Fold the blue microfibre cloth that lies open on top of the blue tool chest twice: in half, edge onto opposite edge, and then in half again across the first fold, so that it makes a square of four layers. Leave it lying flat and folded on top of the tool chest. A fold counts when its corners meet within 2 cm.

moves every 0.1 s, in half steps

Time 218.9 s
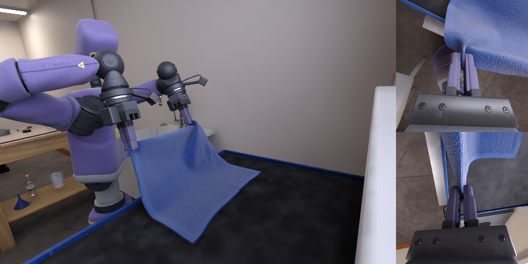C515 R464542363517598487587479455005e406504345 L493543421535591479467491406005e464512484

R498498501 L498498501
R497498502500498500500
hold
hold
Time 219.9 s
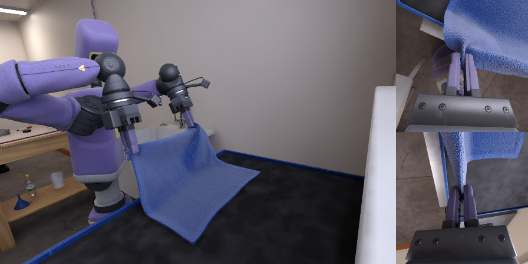C515 R464545361515598488585481452005e406505345 L496546418535591479467491406005e464512482

R512544468506518506500 L539550452
R514544469506518506500 L542548453
R523544468505512504500 L545544458
R536544466505504501500 L546542460
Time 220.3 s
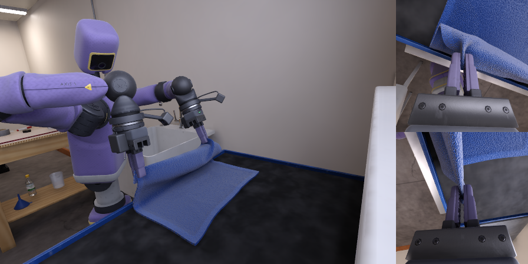C515 R470555353509599492581488442005e409507343 L506557407534592479467491406005e464518469

R542540464504500502500 L543540466495502496500
R543536466504500502500 L539536471490506490500
R541534472 L534530476484510484500
R536532475501500502500 L530528480478514478500
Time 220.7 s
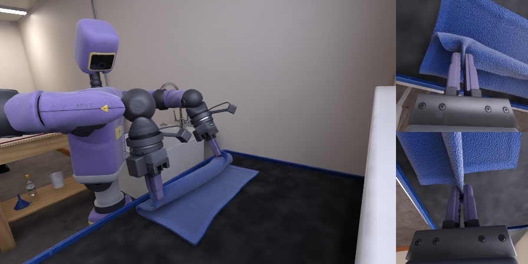C515 R480564345508600495581491442005e419514341 L515564400540586469461486409005e463525461

R534530476 L527528482476516475500
R533528477501500502500 L525524483478516478500
R520518486 L513514490486510487500
L502504499494504494500
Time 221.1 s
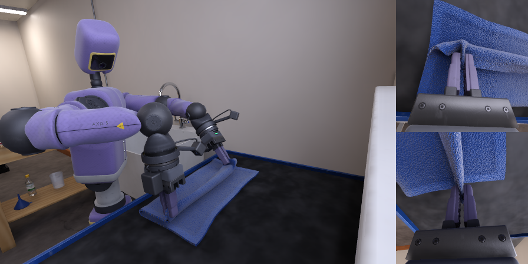C515 R486570341506600496581493442005e426522341 L520569396547576455451480415005e463531463

hold
hold
hold
hold
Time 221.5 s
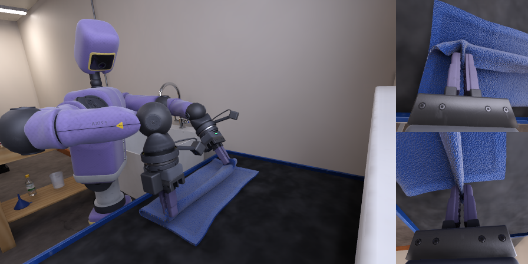C515 R486569341506600496581492442005e426522341 L520569397547576455450480416005e464532464

R496498500500500500540 L495498503500500500536
R496498500500500500540
R497498502500502500540
R495498503500500500540
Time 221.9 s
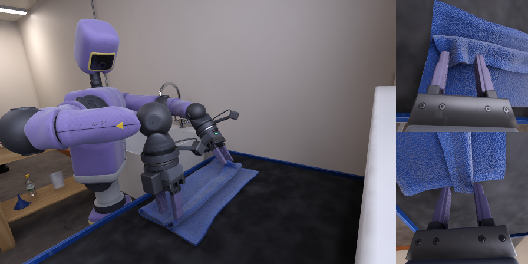C515 R486569341506600496581493442038e426522340 L520569397547576455450481416040e464531464

R495498503500500500530
hold
hold
hold
R498506501498500497500 L493484508
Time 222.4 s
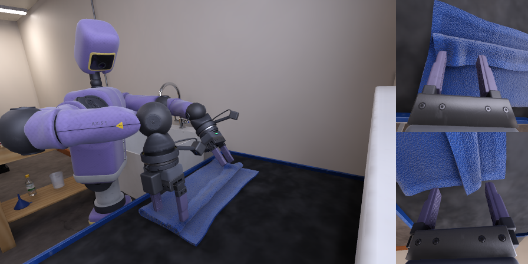C515 R486569341506600496581493442061e426522341 L520569397547576455450480416041e464531464

R502518499492500491500 L495458515
R513518495491500489500 L494444526
R530508485 L490444538501502502500
R545500479 L485456550508506507500e506468531
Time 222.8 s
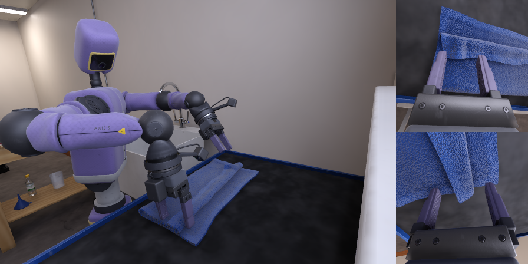C515 R490572339512599492580486442061e428524341 L519558402547576455450481416041e465526470

R549498477 L482468561518512511500
R547498478 L478478570521516513500
R545498479 L473482578522516515500
R543498498500508500500 L471484581523516517500
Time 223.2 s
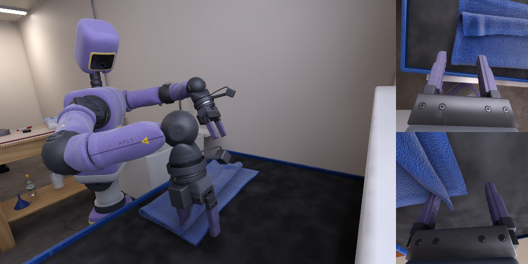C515 R501573333511599492580486442061e440535345 L516553416535586462443488419041e466521479

R540496530502520499500 L472486580525518516500
R537492552502528499500 L472486580525516516500
R532490560503532498500 L472486580523516517500
R526488557503534498500 L472486580523516517500
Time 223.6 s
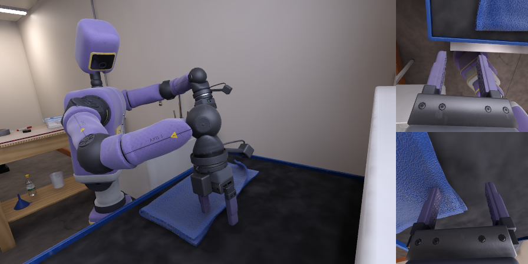C515 R510571343510599493568488427061e451538352 L510550433520595475434494425041e465517488

R517486550504532500500 L471486579524516514500e495478519
R514484548504532500497 L471486579524516514500
R512482549504534500500 L472484580523516517500
R510480550505534501496 L479488563519512512500
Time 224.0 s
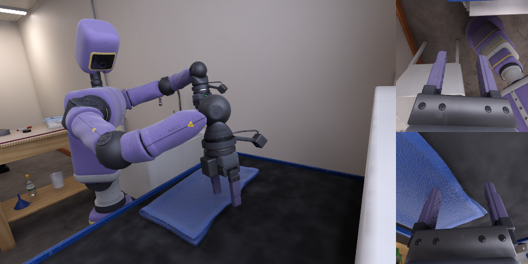C515 R514569352508599493550490414059e457539357 L506547448509599488427499432041e463513494

R510478550505534501500 L487496530510506506500
R506482538504526500500e521482516
R499490519e506474499 L497500502
Re500472493
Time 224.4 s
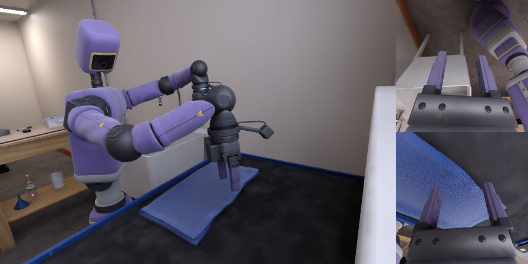C515 R517565361506600495530493405057e460536360 L504546454505600495424500435041e462513495

Re499474494
Re500472496
Re501472497
R497498502e503476501
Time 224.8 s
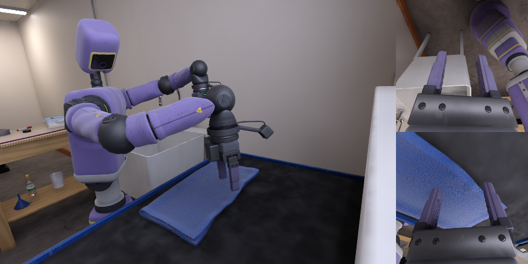C515 R517565361506600495530493405057e458530357 L504546454505600495424500435041e462513495

Re504478502
R495498503500502500500e504474502
R499492519503512501500e511478512
R504486539504526500497e521484520
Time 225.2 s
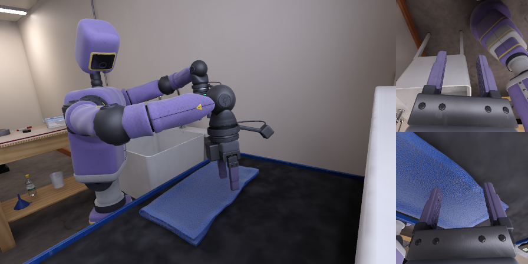C515 R517564362506600496527494404057e458525357 L504546454505600495424500435041e462513495

R507486552503534501500
R508488553503534501500
R507490552503534501500
R505494553503534501497
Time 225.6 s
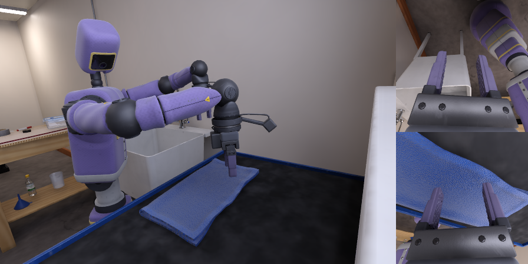C515 R519562373504600496501496400054e463523362 L504546454505600495424500435041e462513495

R504498555503534501500
R504502555503534501500
R504502555503534501500
R503502554503534501497
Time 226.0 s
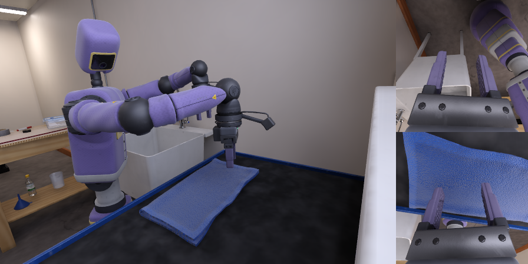C515 R521562385502600497475498403051e467523368 L504546454505600495424500435041e462513495

R503502554503534501500
R503500554503534501500
R502500556503534501500
R503502554503534501500
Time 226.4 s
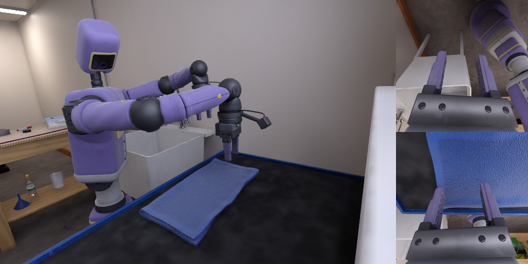C515 R523563397500600499450499413048e471524375 L504546454505600495424500435041e462513495

R500500537502522499500
hold
hold
R496500500500500500500
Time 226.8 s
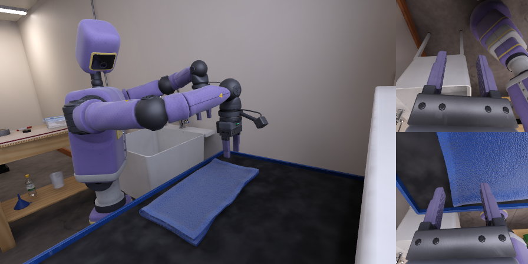C515 R524563401500600500442500419048e472524378 L504546454505600495424500435041e462513495

hold
R495498503
R494498501
R493512500
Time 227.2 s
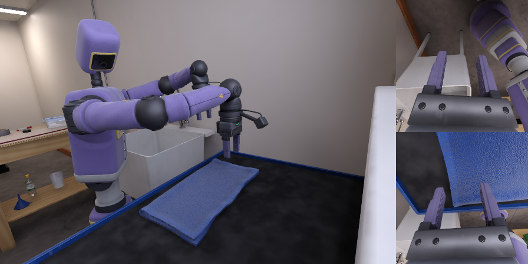C515 R524563401500600499442500419048e472524378 L504546454505600495424500435041e462513495

R490528499500498500500e500510500
R488536500e498510497
R490536499e500518500
R493532500e503518505
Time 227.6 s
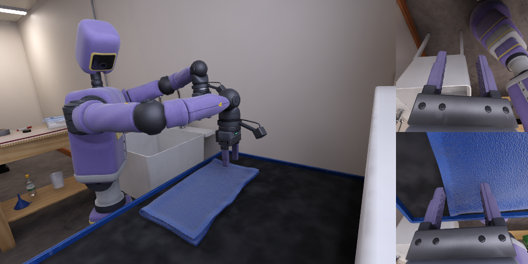C515 R523571400500600499443500418048e471527376 L504546454505600495424500435041e462513495

R494526501
R495520503
R494516501500498500489
R492510498
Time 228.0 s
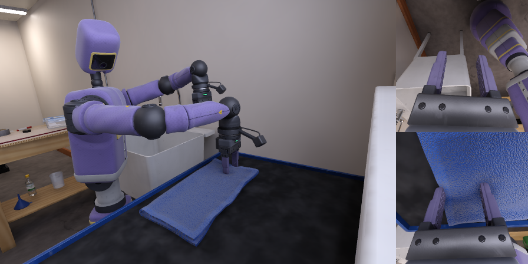C515 R522576400500600500443500418048e471529376 L504546454505600495424500435041e462513495

R490504494500500500490
R491504492500502500490
R490504490500500500490
R490504490500500500490
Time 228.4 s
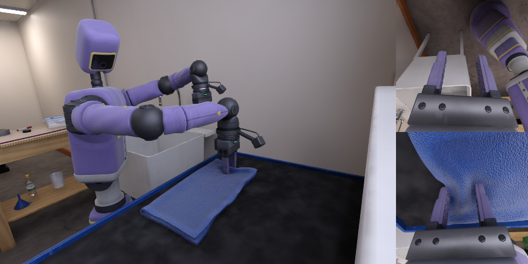C515 R521576399500600500443500418028e470529373 L504546454505600495424500435041e462513495

R490504490500500500490
R489504493500500500490
R489504493500500500490
R493504495498500501491
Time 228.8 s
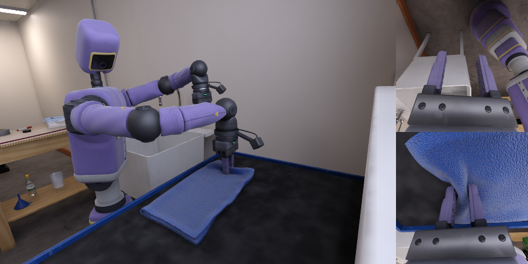C515 R520576397501600500443501418018e469529371 L504546454505600495424500435041e462513495

R495504499498500501491
R496504500500500500491
hold
R496504500500500500495
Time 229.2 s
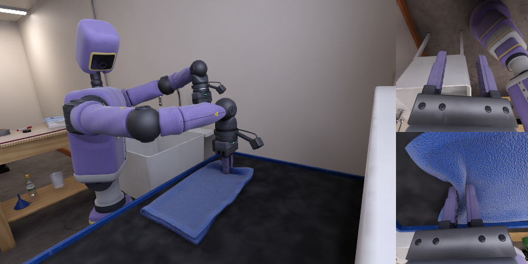C515 R520576397501600500443500418011e469529371 L504546454505600495424500435041e462513495

R496504500498500501495
R496504500498500501495
hold
R493488495
